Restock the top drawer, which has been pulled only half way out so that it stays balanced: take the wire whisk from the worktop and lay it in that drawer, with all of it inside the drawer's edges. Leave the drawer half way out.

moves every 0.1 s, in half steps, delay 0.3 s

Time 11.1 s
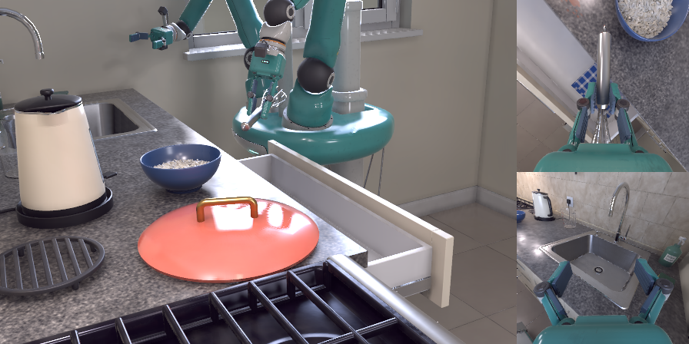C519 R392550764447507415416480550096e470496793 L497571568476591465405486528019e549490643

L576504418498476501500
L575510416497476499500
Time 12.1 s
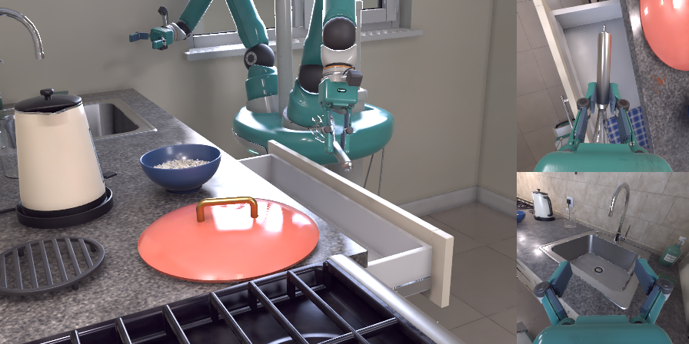C519 R392550764447507415416480550096e470496793 L535583526494591458402486484019e546504617

L480608493500476500500
L482604493500478500500
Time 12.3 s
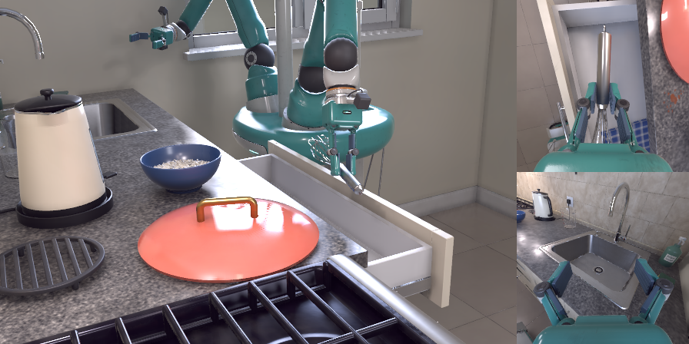C519 R392550764447507415416480550096e470496793 L537591523497591458404486477019e545509611

L487592495500486500500
L493576499
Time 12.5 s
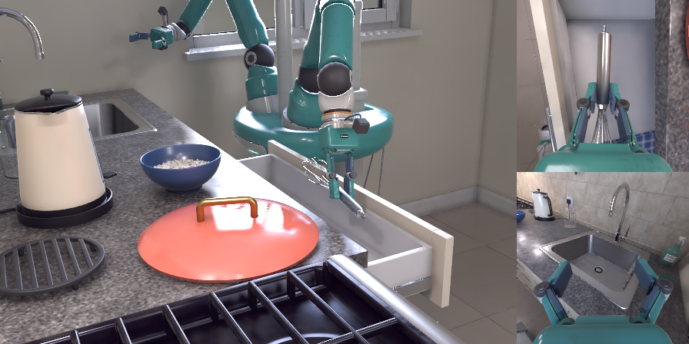C519 R392550764447507415416480551096e470496793 L536606521501590457406486467019e543514606

L498556501
L500538500
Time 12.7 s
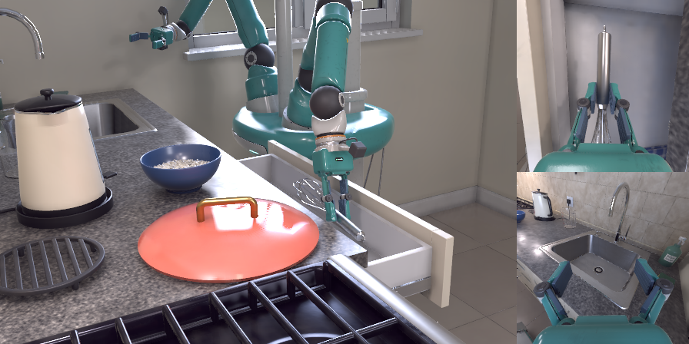C519 R392550764447507415416480551096e470496793 L534618520505591458410487459019e541521601

L500518500
hold
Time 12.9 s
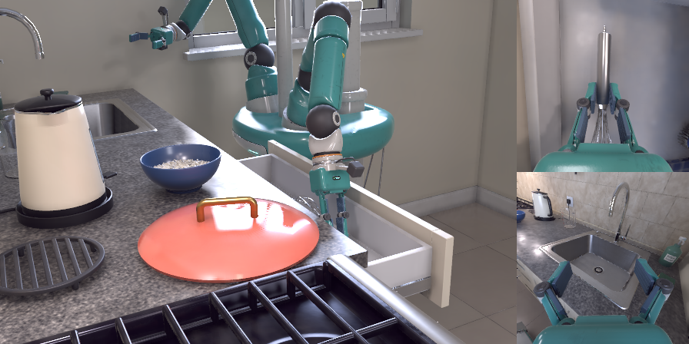C519 R392550763447507415416480551096e470496793 L533625520506591458411487457019e540526597

hold
hold
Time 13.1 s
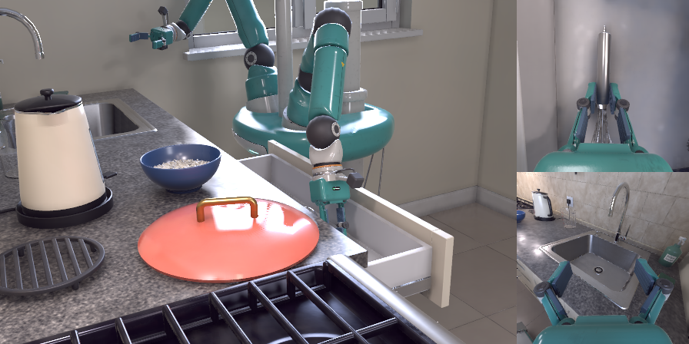C519 R392550764447507415416480551096e470496793 L533631520506591458411486457019e540529596

L501500502500500500521
hold
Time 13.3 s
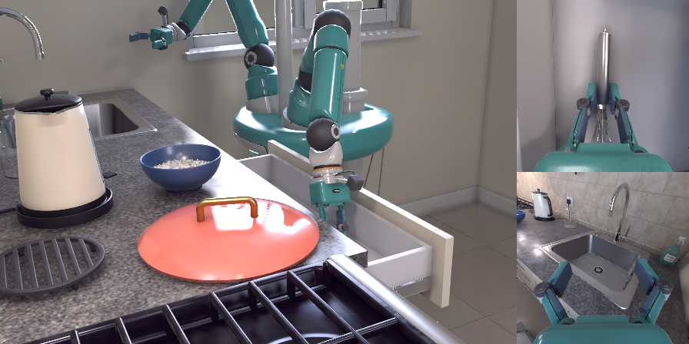C519 R392550764447507415416480551096e470496793 L533632520506591458411486457019e540530595

hold
hold
hold
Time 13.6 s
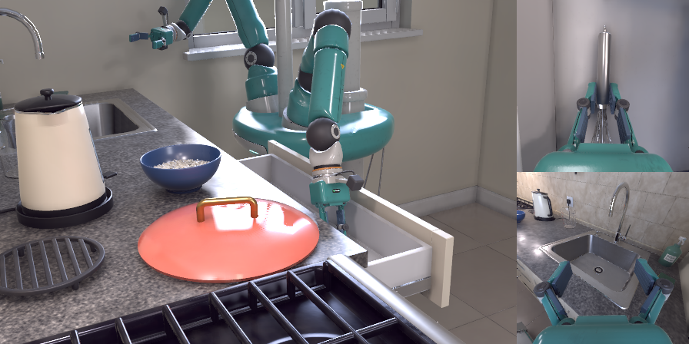C519 R392550764447507415416480551096e470496793 L533632520506590458411486457019e540529595

hold
L499484503
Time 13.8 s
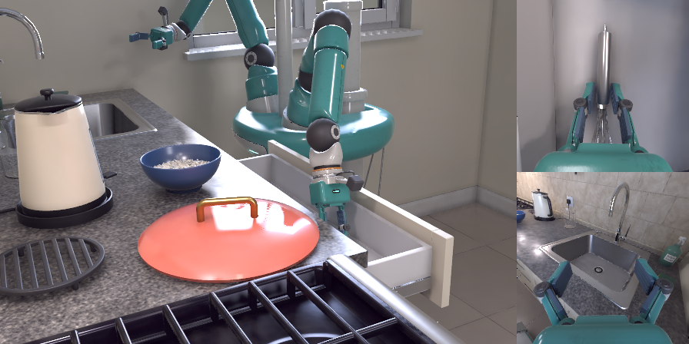C519 R392550764447507415416480551096e470496793 L533632520506591458411486457032e540530595

L497460508
L495434513
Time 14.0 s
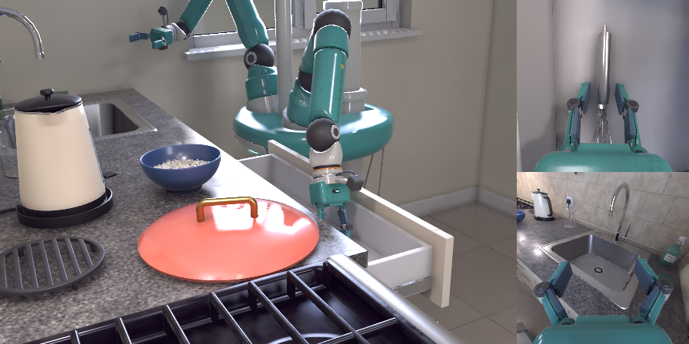C519 R392550764447507415416480551096e470496793 L533632520506591458411486457040e540530595

L493420518
L491414519
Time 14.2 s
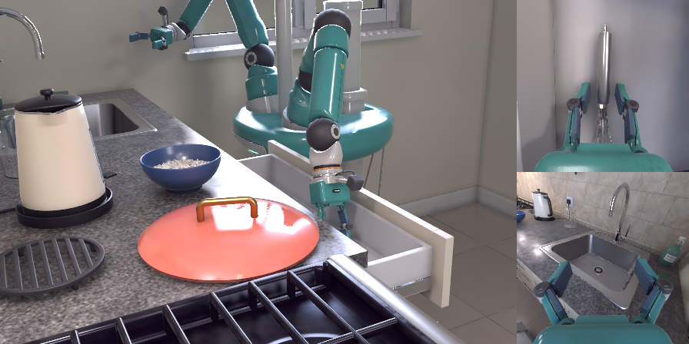C519 R392550763447507415416480551096e470496793 L533631520506591458411486457040e540529596

L491412519
L491410519
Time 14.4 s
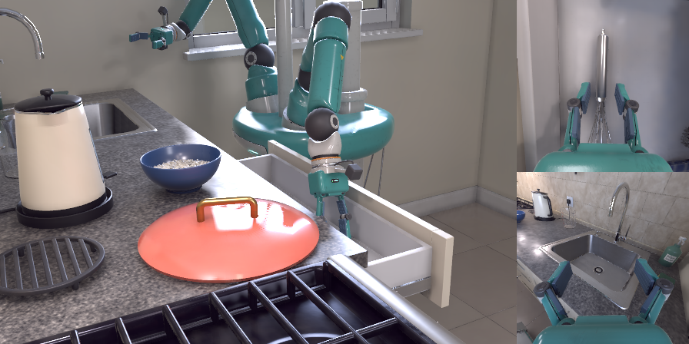C519 R392550763447507415416480551096e470496793 L532624521506590458411486457041e540524599

L491410519
L493416518
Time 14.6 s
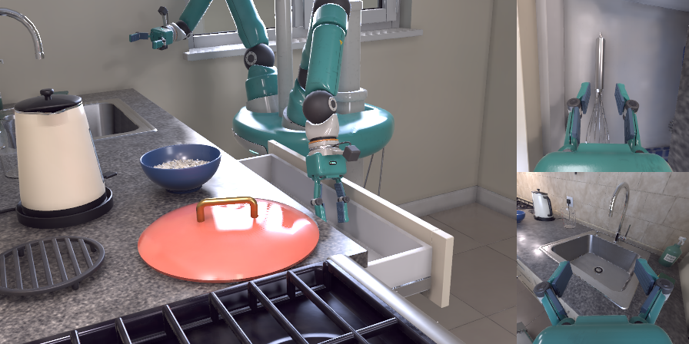C519 R392550764447507415416480551096e470496793 L531615524506590458411486458040e540518603

L492424516
L495446513
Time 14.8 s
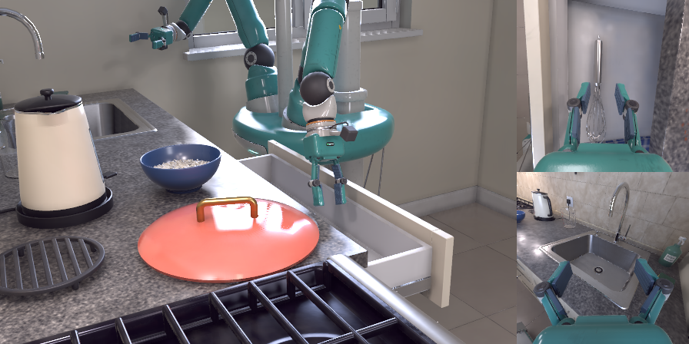C519 R392550764447507415416480551096e470496793 L530605526506590458411486457040e541512608

L498474505
hold
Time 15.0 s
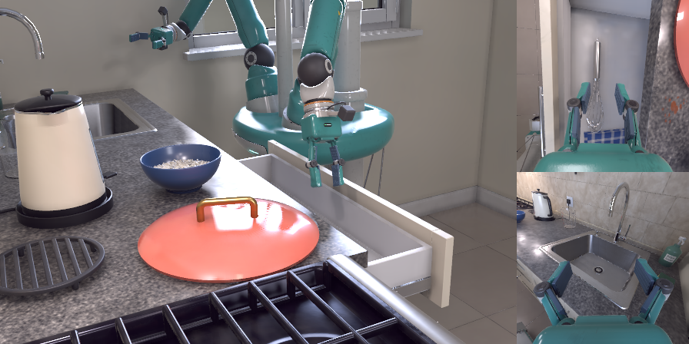C519 R392550764447507415416480551096e470496793 L529596528506590458411486458040e541507612

hold
hold
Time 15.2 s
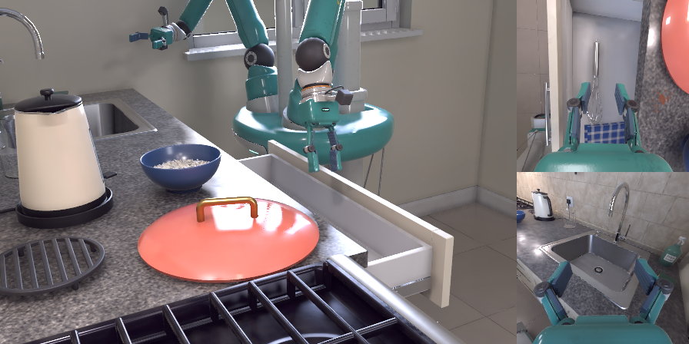C519 R392550764447507415416480551096e470496793 L528590529506590458411486457040e541504616

hold
hold
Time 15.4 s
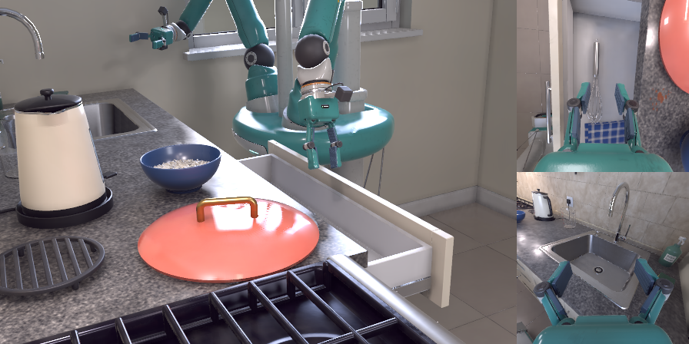C519 R392550764447507415416480551096e470496793 L528589529506591458411486457040e541504616

hold
hold
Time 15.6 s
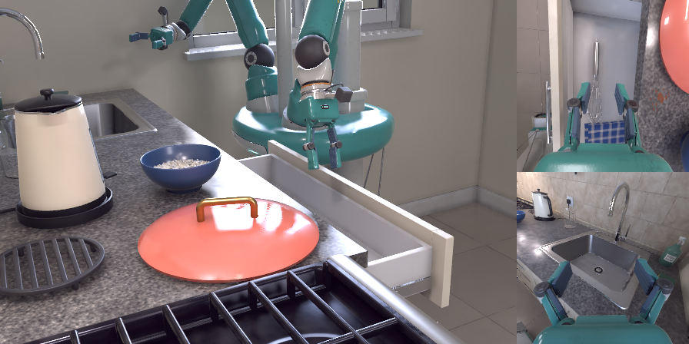C519 R392550764447507415416480551096e470496793 L528589529506591458411486457040e541504616

hold
hold
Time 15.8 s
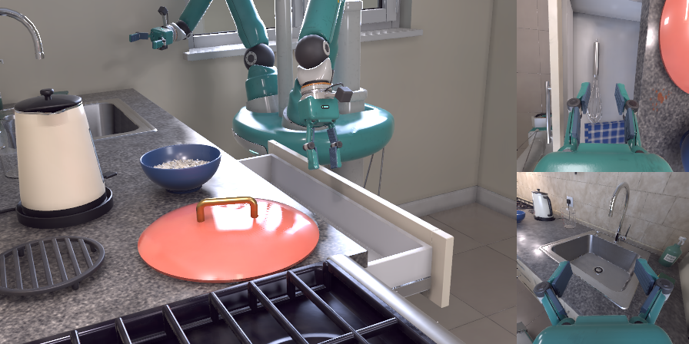C519 R392550764447507415416480551096e470496793 L528589529506591458411486457040e541504616

hold
hold
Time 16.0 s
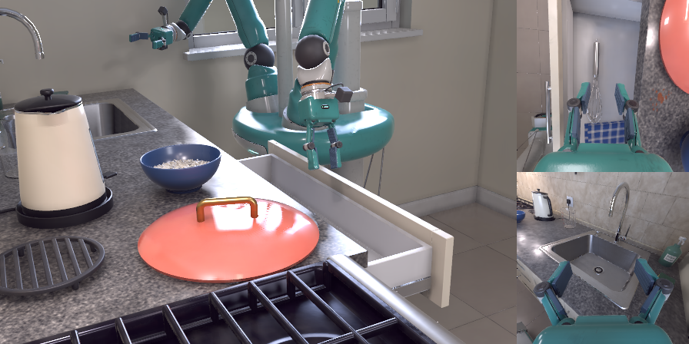C519 R392550764447507415416480551096e470496793 L528589529506591458411486457040e541504616

hold
hold
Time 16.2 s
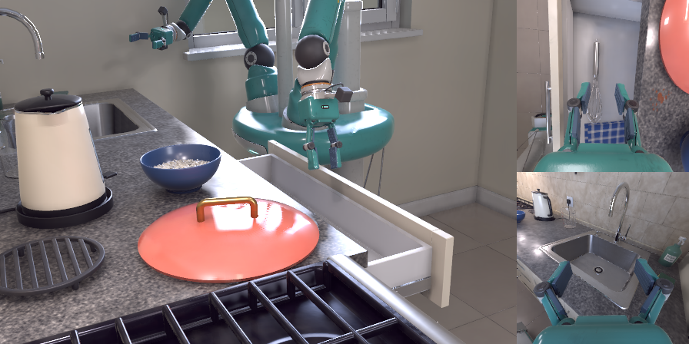C519 R392550764447507415416480551096e470496793 L528589529506591458411486457040e541504616

done
